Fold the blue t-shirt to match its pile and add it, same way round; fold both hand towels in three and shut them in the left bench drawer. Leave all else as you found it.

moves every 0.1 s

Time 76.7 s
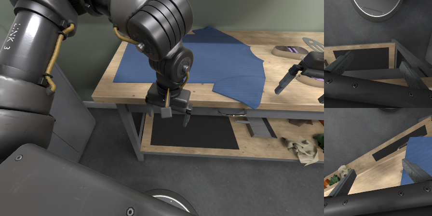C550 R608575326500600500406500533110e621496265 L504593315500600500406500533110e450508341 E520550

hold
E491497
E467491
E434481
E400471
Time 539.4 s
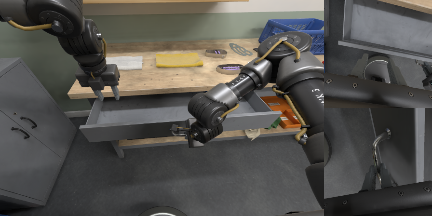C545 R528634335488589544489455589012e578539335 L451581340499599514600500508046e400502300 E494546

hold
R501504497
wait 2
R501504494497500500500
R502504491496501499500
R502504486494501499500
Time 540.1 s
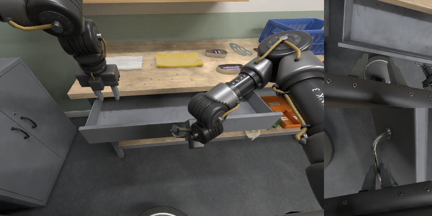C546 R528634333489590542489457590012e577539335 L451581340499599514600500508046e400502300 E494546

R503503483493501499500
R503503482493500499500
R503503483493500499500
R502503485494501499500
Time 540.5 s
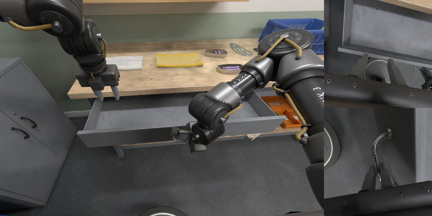C545 R529634327490593535489464593012e577538335 L451581340499599514600500508046e400502300 E494546

R502502488495501499500
hold
R501502496
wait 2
R501502495498501500500
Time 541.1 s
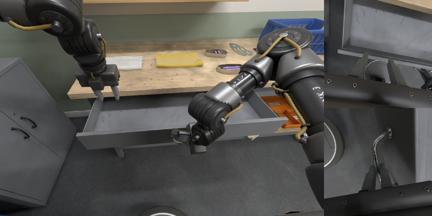C546 R529634326491594533489467594012e576537335 L451581340499599514600500508046e400502300 E494546

R502502492497501499500
R502503487495501499500
R503503484494500499500
R503503483493500499500
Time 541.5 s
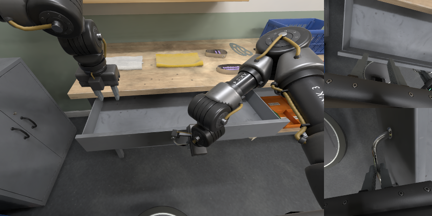C546 R530635322493595529489470595012e575537335 L451581340499599514600500508046e400502300 E494546

R503503484494501499500
R502503487495501499500
R502503489496501499500
R502502493497501500500
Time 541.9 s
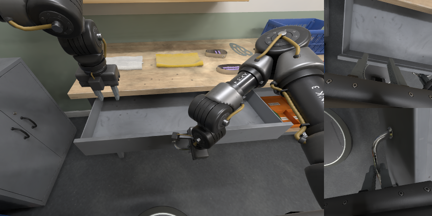C546 R530635318494597524488476596012e574536335 L451581340499599514600500508046e400502300 E494546

hold
R501502497
hold
R501502497498501500516
hold
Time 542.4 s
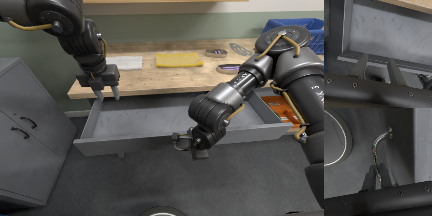C546 R530635317494597523488477597012e574536335 L451581340499599514600500508046e400502300 E494546

R501502498
hold
R500500500500500500500
R499500500
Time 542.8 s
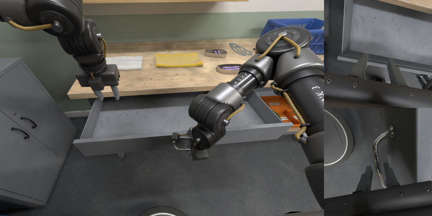C545 R530635317494597522489478597028e574537335 L451581340499599514600500508046e400502300 E494546

hold
R500499501
hold
hold
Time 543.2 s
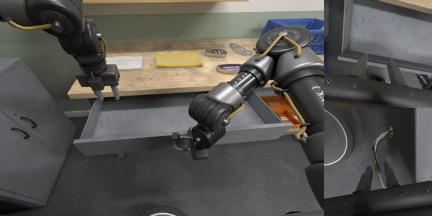C545 R530635317495597522489478597028e575537335 L451581340499599514600500508046e400502300 E494546

hold
R500493497
R501485494e495479496
R500483494e487460492
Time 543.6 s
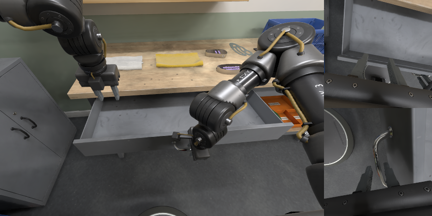C546 R530632316494597522489478597028e574533334 L451581340499599514600500508046e400502300 E494546

R499486494499499500500e473442484
R499488494e449421470
R502486498499500499500e441421459
R504484500499502498500e459443464
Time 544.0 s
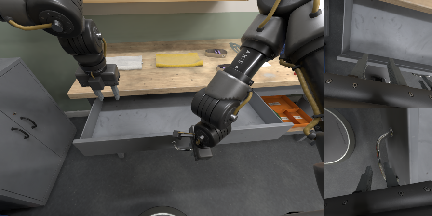C546 R531626314495598521488478597028e555504323 L451581340499599514600500508046e400502300 E494546

R503479501498504499500e486461472
R501471504498509502500e504462471
R500464509498513503500e519463471
R499462511498515502500e532472478
